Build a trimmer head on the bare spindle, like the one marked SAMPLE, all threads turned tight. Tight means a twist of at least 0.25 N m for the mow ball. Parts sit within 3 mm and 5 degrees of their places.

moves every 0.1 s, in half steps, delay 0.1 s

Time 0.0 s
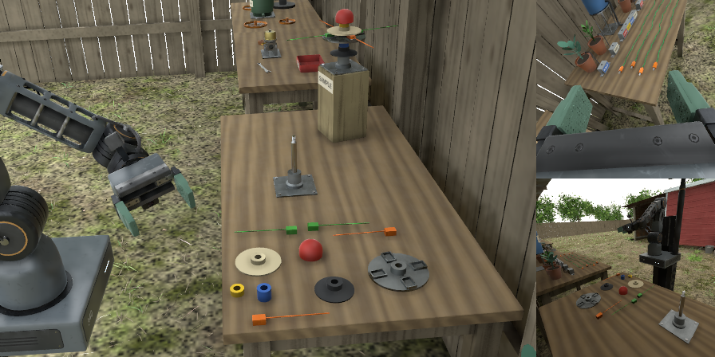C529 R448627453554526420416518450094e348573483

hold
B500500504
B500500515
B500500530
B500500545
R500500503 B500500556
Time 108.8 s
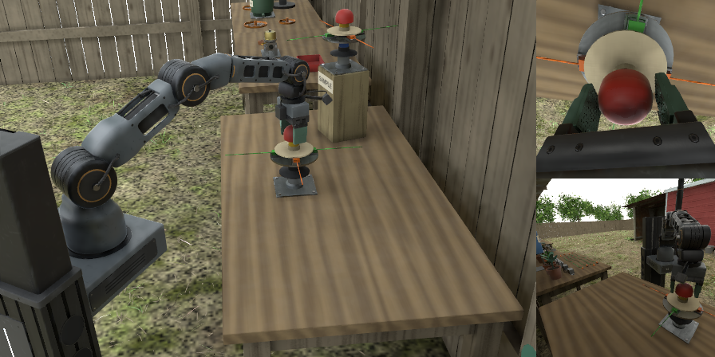C529 R507673628500600500543500410058e443612574

R500500500500500500490
R500500500500500500490
R500500500500504500490
R500500500500538500500
R500500500500580500500
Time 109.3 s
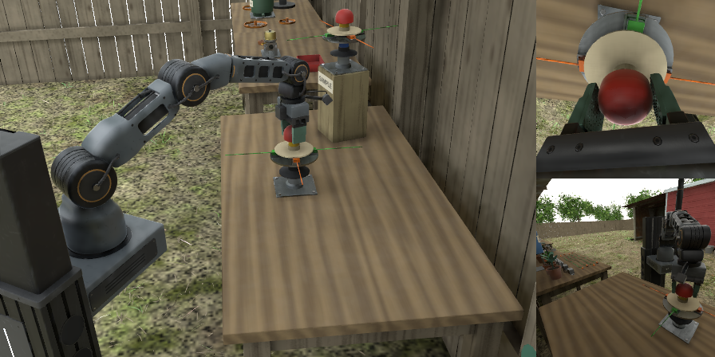C529 R507673628500600500525500403057e443612575

R500500500500604500500
R500500500500610500500
R499500499500612500500
R500500497500612500500
R500500497500612500500
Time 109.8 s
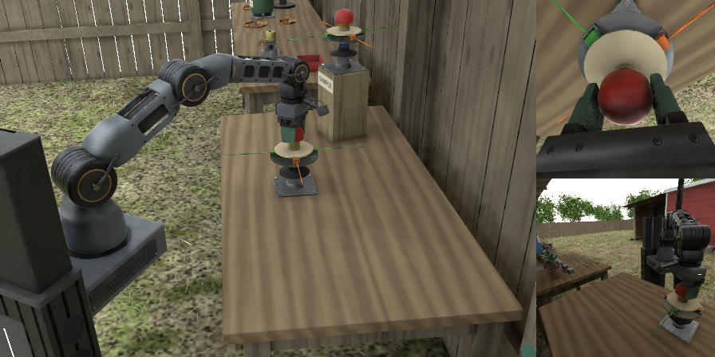C529 R507673628500600500430500428057e443612574

R500500497500612500500
R500500497500612500500
R499500499499612501500
R497500497499612501500
R497500497499612501500
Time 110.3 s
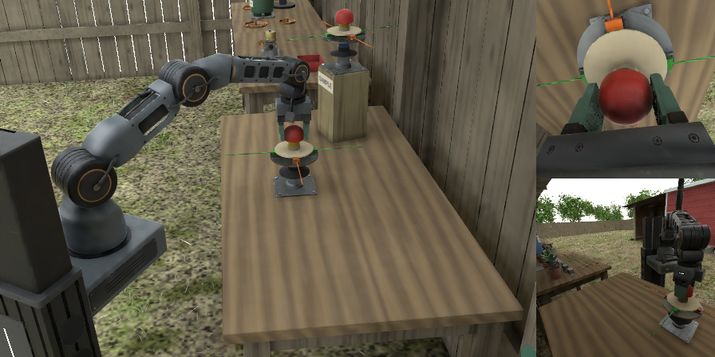C529 R508673628500600500401500513057e443612574

R497500497499612501500
R497500497499612501500
R497500497499610501500
R497500497499610501500
R497500497499612501500
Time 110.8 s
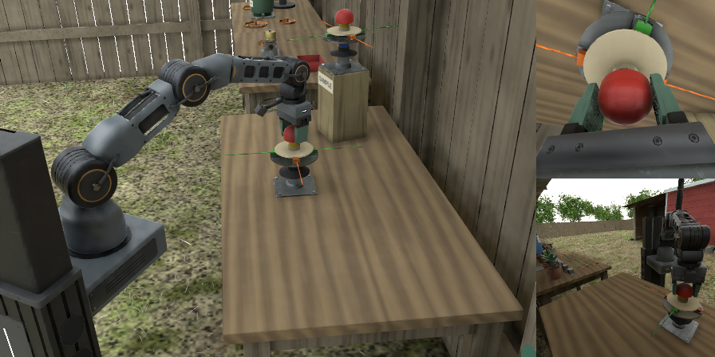C529 R508673628500600500470500595057e443612574

R497500497499612501500
R496500499499612501500
R496500499499612501500
R496500499499612501500
R496500499499610501500
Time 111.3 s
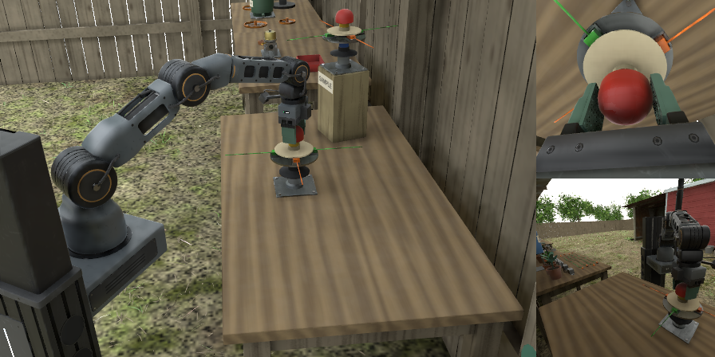C529 R508673628501600500567500574057e443612574

R497500500499610501500
R497500500499612501500
R497500500500612500500
R497500500500612500500
R497500500500612500500
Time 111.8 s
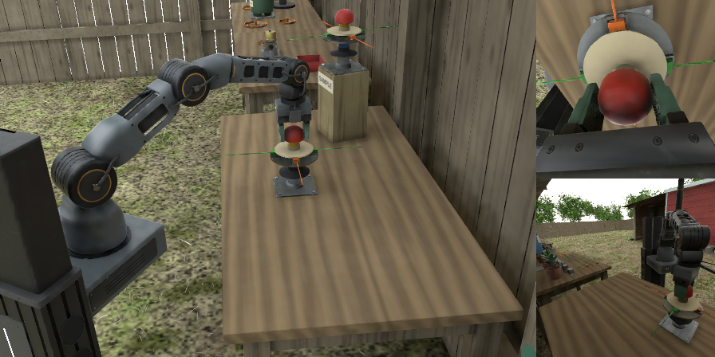C529 R508674627501600500600499490057e443612574

R497500500500608500500
R499500501500574500500
R500500500500530500500
R500500500500506500500
hold
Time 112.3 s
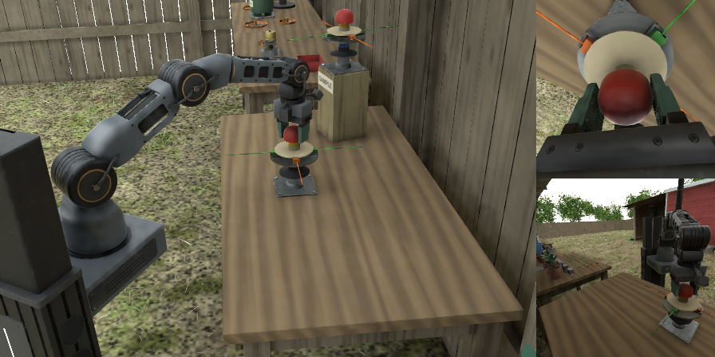C529 R507674627500600500580500441057e443612574

R500500500500500500511
hold
hold
hold
hold
hold
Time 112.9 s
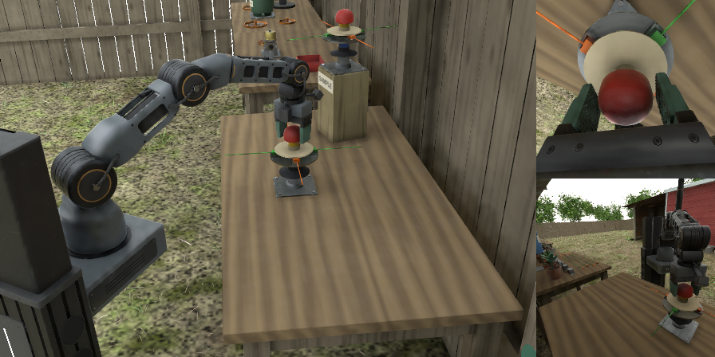C529 R507674627500600500580500441068e443612574

R500500500500496500500
R500500500501462501500
R500500500501420501500
R500500500500396500500
R500498500500390500500
R500498500499390501500
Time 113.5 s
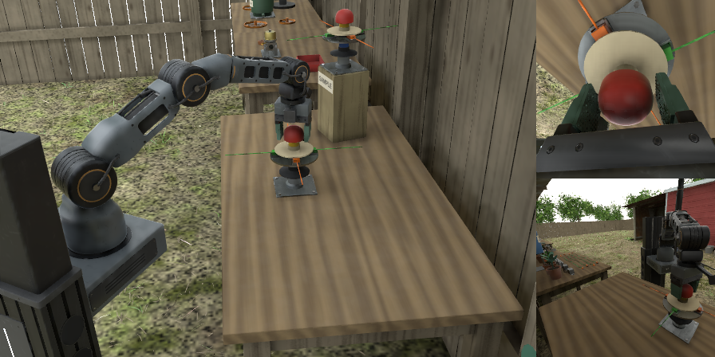C529 R507674628500600500600500496068e443612574

R500500500499388501500
R500502500500388500500
R500500500500388500500
R500498500500388500500
R500500500500388500500
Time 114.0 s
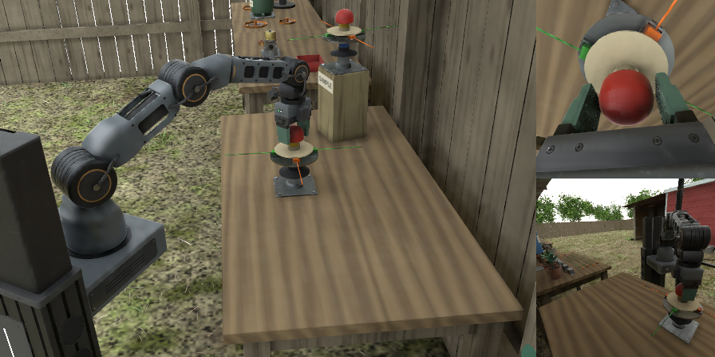C529 R507673627500600499545501589068e443612575

R500500500500390500500
R499500499499390501500
R500500500499388501500
R500500500500388503500
R500500500501390501500
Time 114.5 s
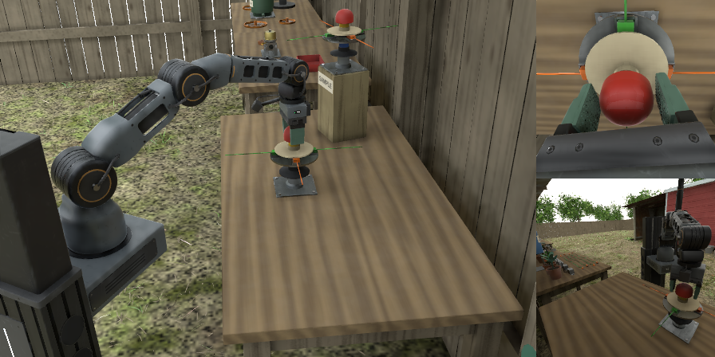C529 R507673627501600499456501590068e443612575

R500500500500388500500
R500500500500388500500
R500500500500388500500
R500500500500390500500
R500498500500390500500
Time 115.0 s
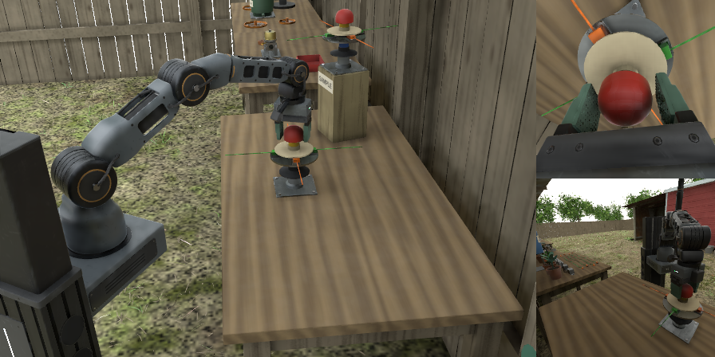C529 R507674627501600500400501508068e443612574

R500500500499388501500
R500500500499388501500
R500500500500390500500
R500500500500390500500
R500500500500388500500
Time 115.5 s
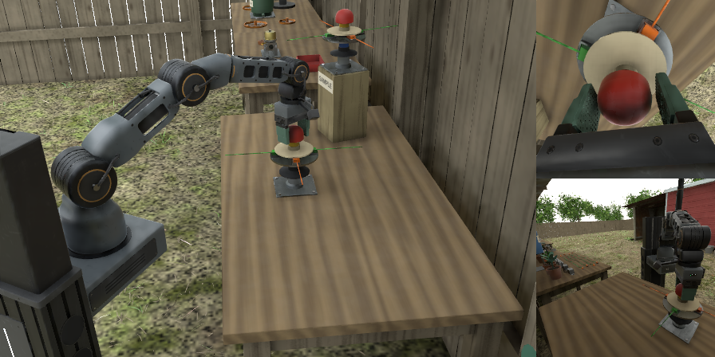C529 R507673627501600500442500419068e443612574

R500500500501388501500
R500500500501388501500
R500500500500392500500
R500500500500426500500
R500500500500470500500
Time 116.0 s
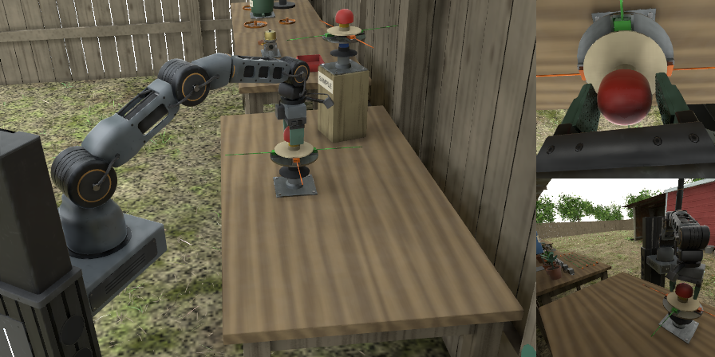C529 R507674628500600500537500407068e443612574

R500500500500494500500
R500500500500500500460
R500500500500500500460
R500500500500500500460
hold
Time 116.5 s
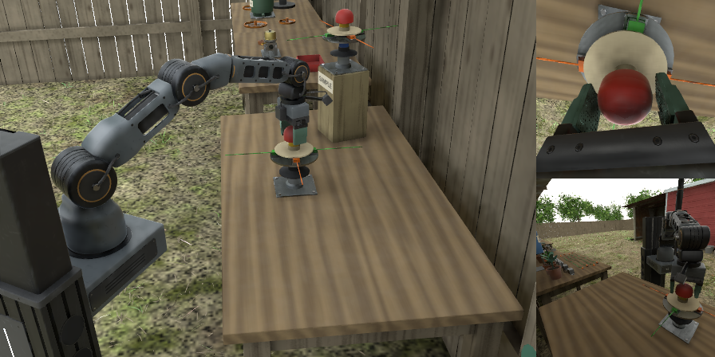C529 R507674627500600500543500410060e443612574

R500500500500502500460
R500500500500502500490
R500500500500504500490
R500500500500536500490
R500500500500580500500
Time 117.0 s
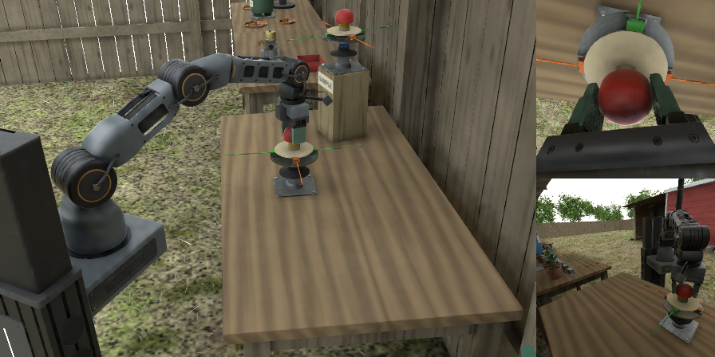C529 R507674628500600500525500403057e443612574

R500500500500604500500
R500500500499610499500
R500500497499612499500
R500500497499612499500
R500500497499612499500
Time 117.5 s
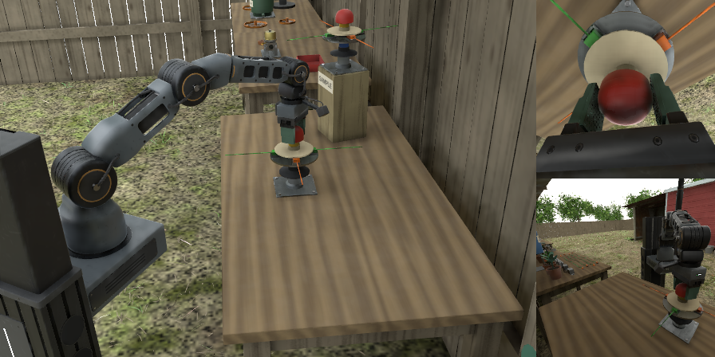C529 R507674628500600500438500422057e443612574

R500500497499612499500
R500500497499610499500
R500500497499612499500
R499500496499612499500
R499500496499612499500
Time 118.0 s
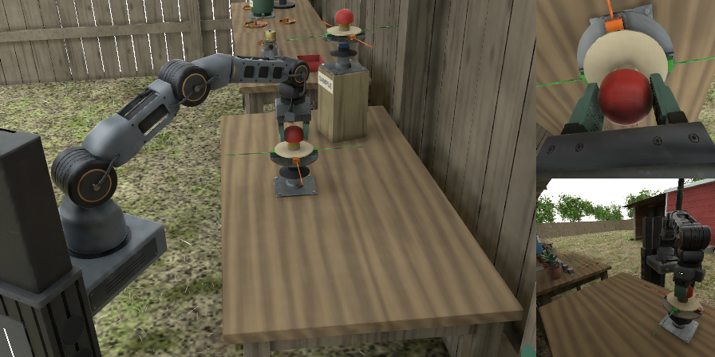C529 R508674628501600500401500513057e443612575

R497500497499612499500
R497500497499612499500
R497500497499612499500
R497500497497612500500
R497500497497610500500
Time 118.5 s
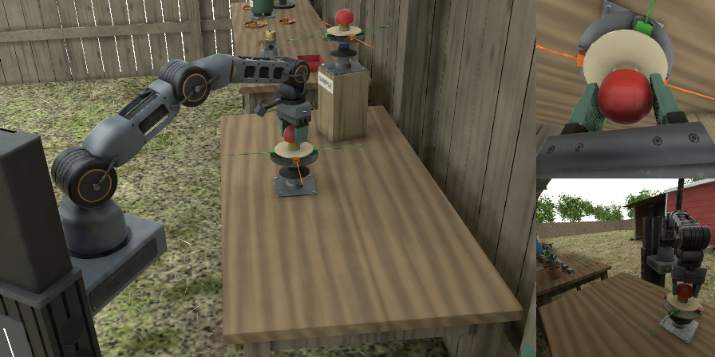C529 R508674628500600500471500596057e443612575

R497500497497610500500
R497500497497612500500
R497500497497612500500
R496500499497612500500
R496500499499612501500
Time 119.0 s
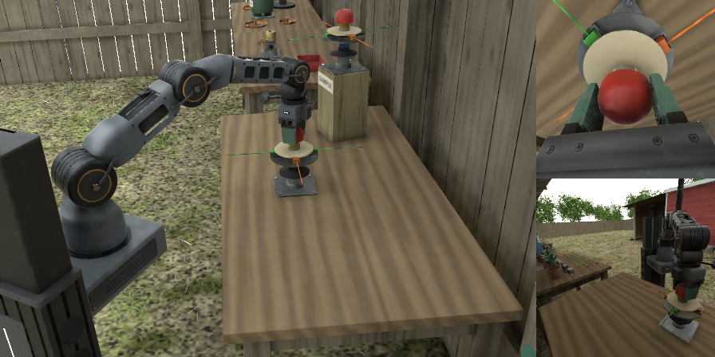C529 R508674628500600500559500580057e443612575

R496500499499612501500
R497500500499612501500
R497500500500612500500
R497500500500610500500
R497500500500610500500
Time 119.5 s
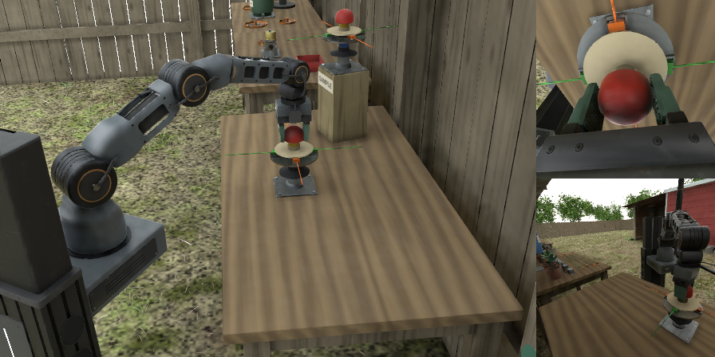C529 R508674627500600500600500490057e443612574

R497500500500608500500
R499500501500576500500
R500500500500532500500
hold
hold
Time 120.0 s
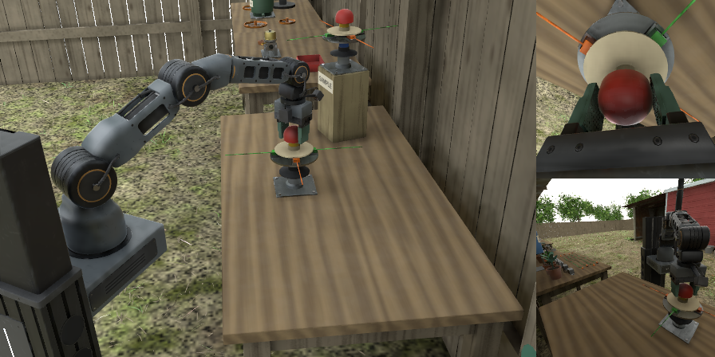C529 R507674627500600500580500440057e443612574

R500500500500500500512
hold
hold
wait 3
R500500500500482500500
R500500500500440500500
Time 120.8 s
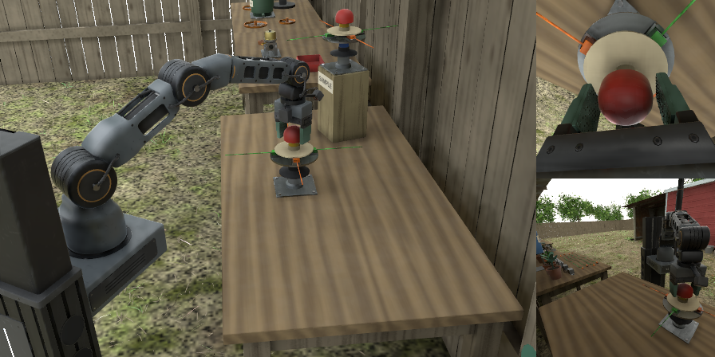C529 R507674628500600500581500441069e443612574

R500498500500404500500
R500498500500390500500
R500500500500388500500
R500500500500390500500
R500500500500390500500
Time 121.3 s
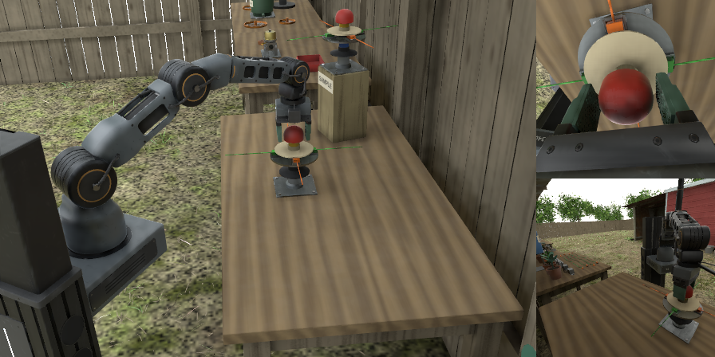C529 R507674627500600500596500527069e443612574

R500500500500388500500
R500500500500388500500
R500500500500390500500
R500500500500390500500
R500500500500388500500
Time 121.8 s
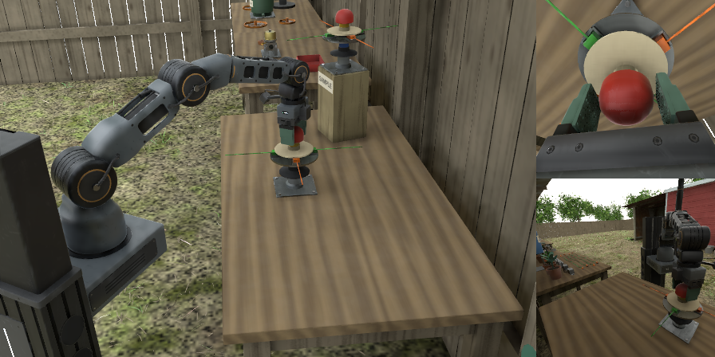C529 R507674627500600500527500596069e443612574

R500500500500388500500
R500500500500388500500
R500500500500388500500
R500500500500388500500
R500500500500390500500
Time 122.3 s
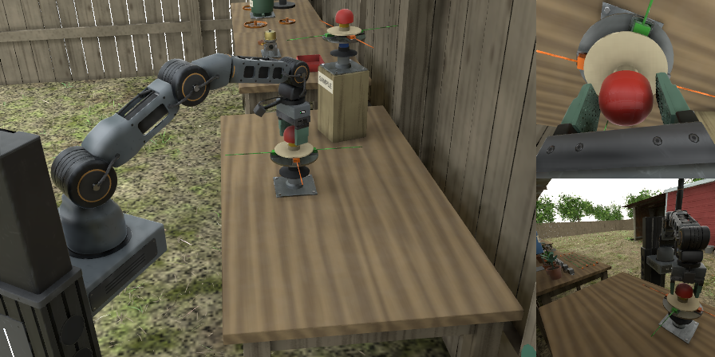C529 R507674628500600500430500572069e443612574

R500500500500390500500
R500500500500388500500
R500500500500388500500
R500500500500390500500
R500500500500390500500
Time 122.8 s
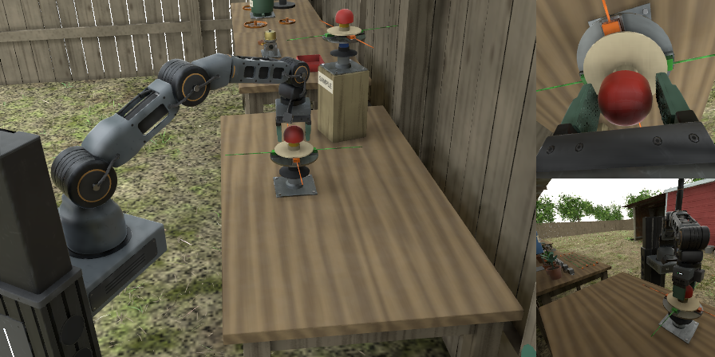C529 R507674628500600500405500467069e443612574

R500500500500388500500
R499500499500388500500
R499500499500388500500
R500498500500388500500
R500500500500388500500
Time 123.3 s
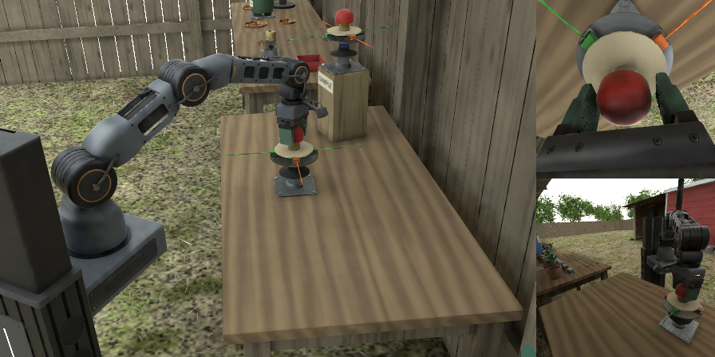C529 R507674627500600500470500405069e443612574

R500500500500390500500
R500500500500406500500
R500500500500448500500
hold
hold
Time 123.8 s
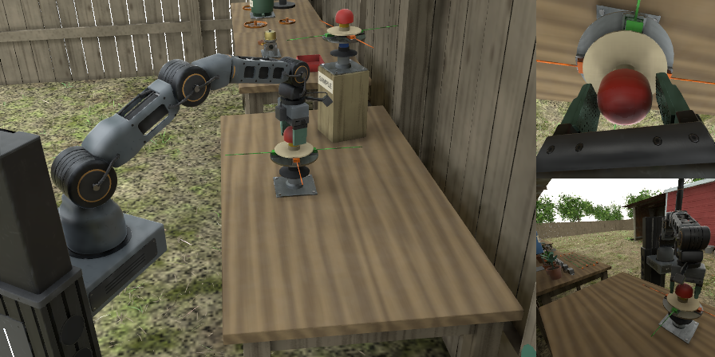C529 R507674627500600500543500410069e443612574

R500498500500500500460
R500500500500500500460
R500500500500500500460
hold
R500500500500500500460
R500500500500500500490
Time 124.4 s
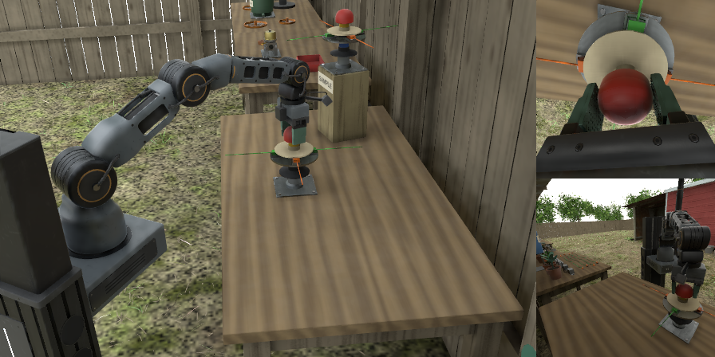C529 R507674628500600500543500410057e443612575

R500500500500518500490
R500500500500560500490
R500500500500596500500
R500500500500610500500
R501500499500612500500
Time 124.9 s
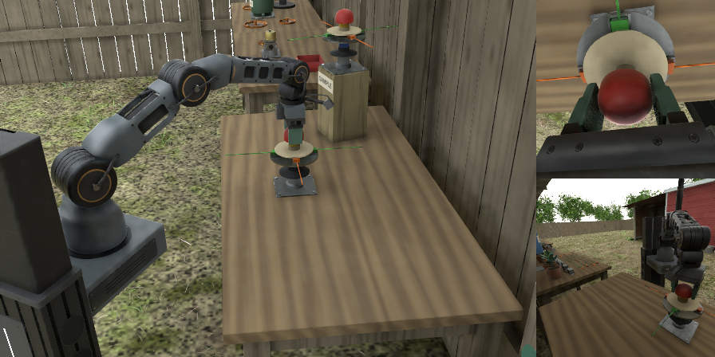C529 R507674628500600500495500400057e443612575

R501500499500610500500
R500500497500612500500
R500500497500612500500
R500500497500612500500
R500500497500612500500
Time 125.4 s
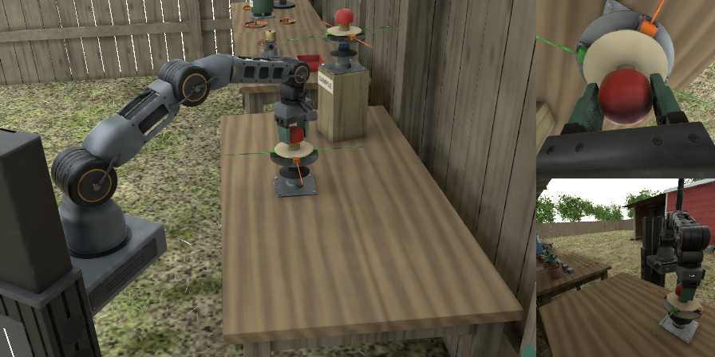C529 R507674628500600500412500453057e443612574

R499500496500612500500
R499500496500612500500
R499500496500612500500
R499500496500610500500
R497500497500612500500
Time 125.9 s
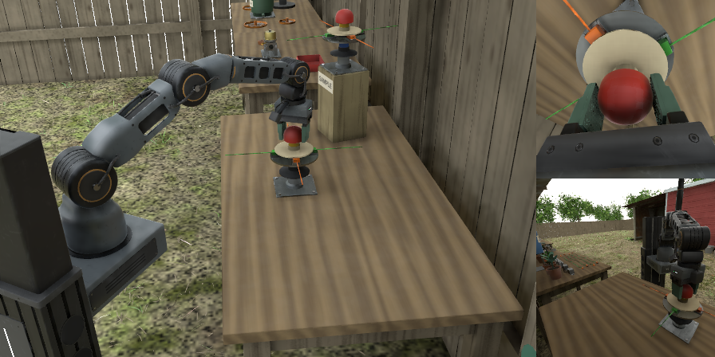C529 R508674628500600501415500553057e443612574

R497500497500612500500
R496500496500610500500
R496500496500610500500
R497500497499612501500
R496500499500612500500
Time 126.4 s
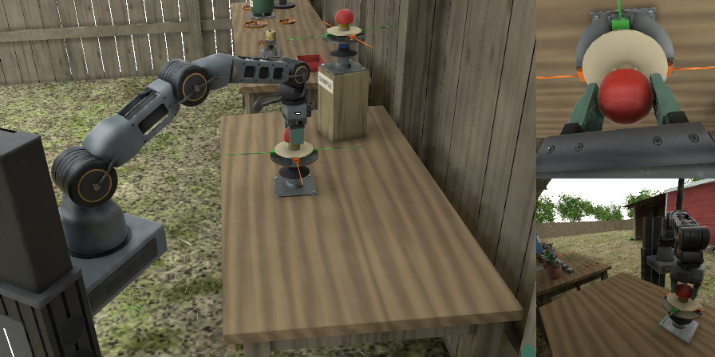C529 R508674628501600500501500600057e443612574

R496500499500612500500
R496500499500612500500
R496500499500612500500
R497500500501612501500
R497500500501610501500
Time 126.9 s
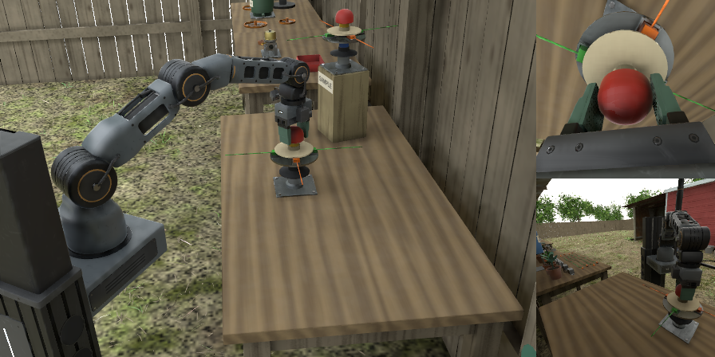C529 R508674627501600500587500550057e443612574

R497500500500612500500
R497500500500612500500
R499500501500610500500
R499500501500594500500
R499500501500552500500
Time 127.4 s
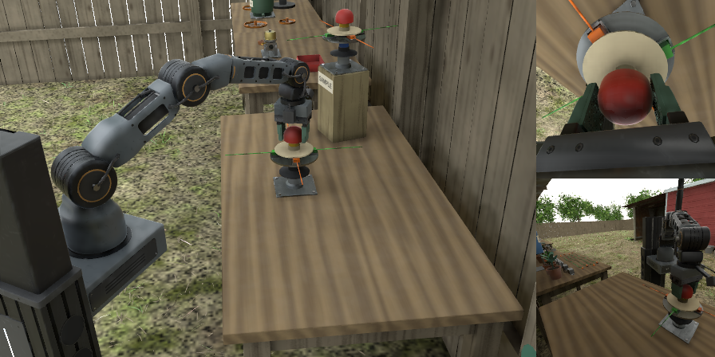C529 R507674627500600499588500452057e443612575

hold
R500500500500502500500
hold
hold
R500500500500500500511
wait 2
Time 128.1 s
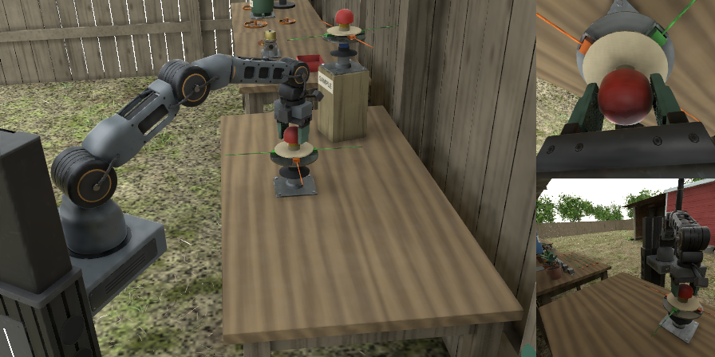C529 R507674627500600499580500440057e443612575

hold
hold
hold
R500500500500484500500
R500500500501444501500
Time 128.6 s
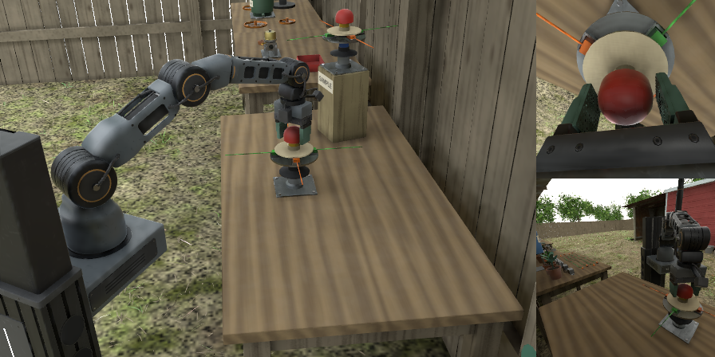C529 R507674627500600499583500444068e443612575

R500498500501412501500
R500498500500400500500
R500500500500398500500
R500500500500396500500
R500500500500396500500
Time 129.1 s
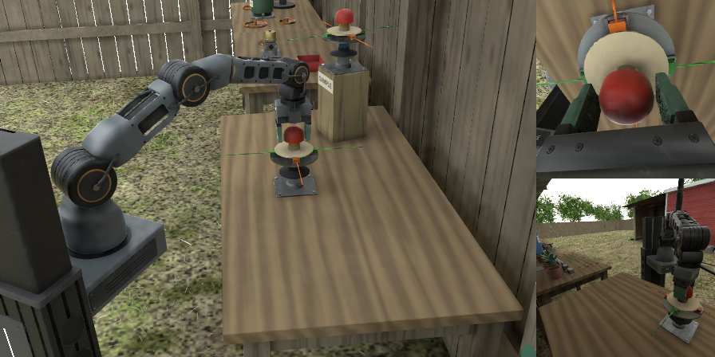C529 R507674627500600500596500529068e443612575

R500500500500398500500
R500500500501398501500
R500500500501398501500
R500500500500398500500
R500500500500396500500
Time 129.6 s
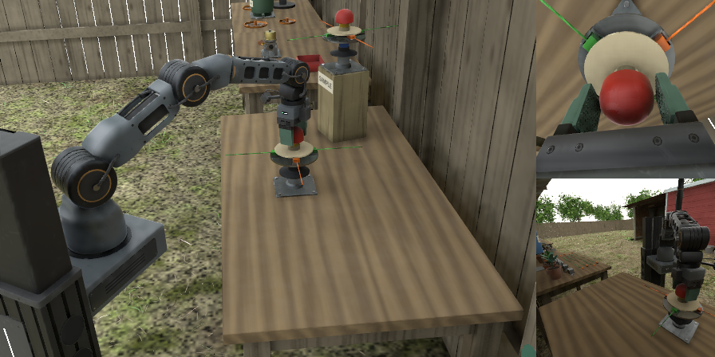C529 R507674627500600500523500597068e443612574

R500500500499396501500
R500500500500398500500
R500500500500414500500
R500500500500452500500
R500500500
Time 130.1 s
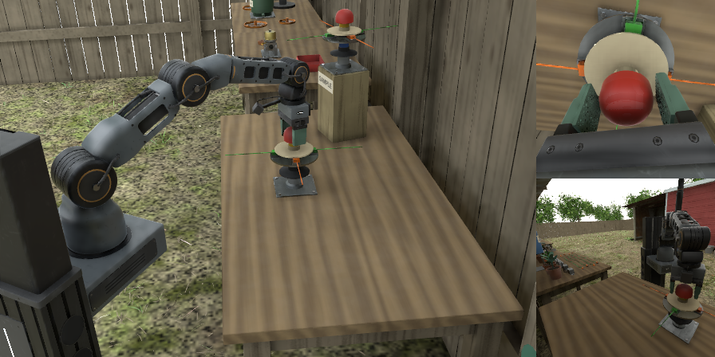C529 R507674627500600499456501590068e443612575

hold
R500498500500500500493
R500500500
hold
hold
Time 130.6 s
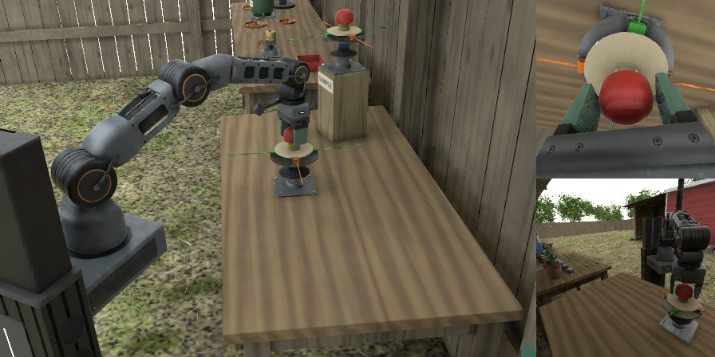C529 R507674627500600499455501589061e443612575

R500500500500500500493
R500500500500500500493
R500500500500500500493
hold
R500500500500516500500
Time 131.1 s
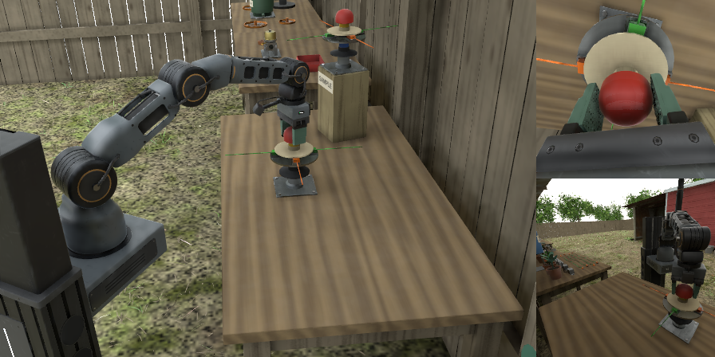C529 R507674628500600499455501589057e443612575

R500500500500552500500
R500500500500582500500
R500500500500594500500
R501500499500596500500
R501500499499596499500
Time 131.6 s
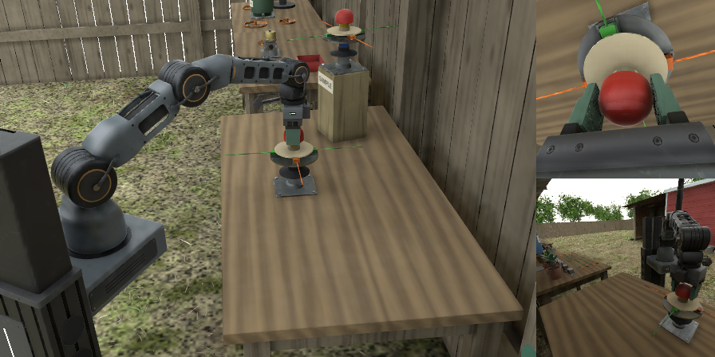C529 R507674628500600500522500597057e443613575

R500500497499596499500
R500500497499598499500
R500500497499598499500
R500500497499596499500
R500500497499588499500
